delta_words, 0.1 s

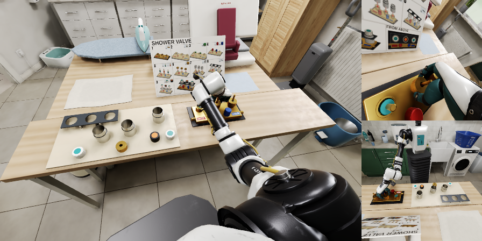R 196 569 577, -1 100 0, 68 1 74, 38, tips 16 20 124, 24 73 125, 6 74 125, -10 43 56, -22 42 51. Base. Camera 630, 2 78 63, 100 -2 0

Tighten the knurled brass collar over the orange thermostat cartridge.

R right 1 cw 29 tipright 1 close 15t501527492i498487497m500487496r499500500l501499501 B500500500
